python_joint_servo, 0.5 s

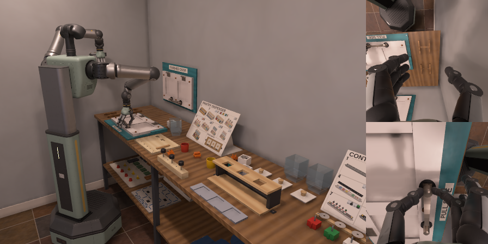R joints 85 55 -120 133 -65 -25 10, 316 -245 881, 0 1 -100, -89 45 1, 13, tips 0 -15 144, 23 77 145, 0 16 145, -23 79 145. L joints 139 19 -132 82 -76 49 12, 578 190 1272, -1 0 -100, 63 77 -1, 76, tips 0 48 145, 23 -46 147, 0 -46 146, -23 -46 147. Torso joints 824. Base. Camera -1442 -1523 1619, 86 39 -32, 41 -91 0
right.servo_j([1.480, 0.968, -2.086, 2.321, -1.142, -0.429, 0.168])
right.gripper.move(0.013)
right.move_thumb(0.000, -0.015, 0.144)
right.move_index(0.023, 0.077, 0.145)
right.move_middle(0.000, 0.016, 0.145)
right.move_ring(-0.023, 0.079, 0.145)
left.servo_j([2.430, 0.328, -2.309, 1.437, -1.333, 0.850, 0.214])
left.gripper.move(0.076)
left.move_thumb(0.000, 0.048, 0.145)
left.move_index(0.023, -0.046, 0.147)
left.move_middle(0.000, -0.046, 0.146)
left.move_ring(-0.023, -0.046, 0.147)
torso.move(0.824)
base.move(0.000, 0.000, 0.000)

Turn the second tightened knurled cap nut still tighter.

right.servo_j([1.471, 0.967, -2.072, 2.320, -1.150, -0.428, 0.303])
right.gripper.move(0.000)
right.move_thumb(0.000, 0.004, 0.132)
right.move_index(0.023, 0.090, 0.137)
right.move_middle(0.000, -0.013, 0.125)
right.move_ring(-0.023, 0.090, 0.137)
left.servo_j([2.427, 0.328, -2.312, 1.433, -1.332, 0.851, 0.209])
left.move_thumb(0.000, 0.048, 0.144)
base.move(0.000, 0.000, -0.001)
